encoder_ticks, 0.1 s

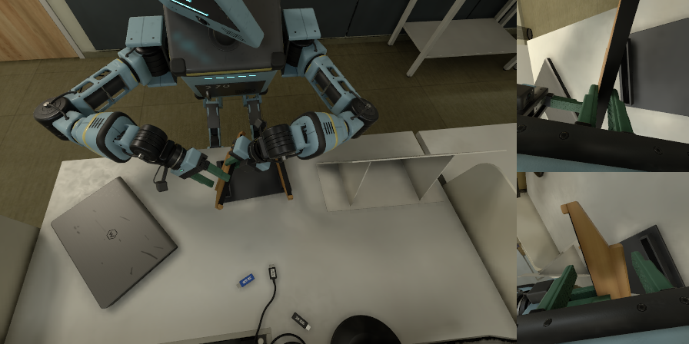R joints 122 50 -79 117 94 -48 -94, 528 -68 147, 26 71 -65, -22 -61 -76, 78. L joints 118 26 -71 99 110 -75 52, 475 -22 143, -23 -60 -77, 26 72 -64, 15. Torso joints 254. Base. Camera 851 0 774, -47 8 -88, 13 99 2
3440,2611,1145,3378,3117,1497,983,78,3394,2344,1246,3180,3298,1189,2641,15,254,0,0,2048

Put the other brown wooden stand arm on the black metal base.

3461,2663,1169,3408,3155,1461,1018,78,3414,2335,1225,3191,3274,1184,2691,0,254,0,0,2048
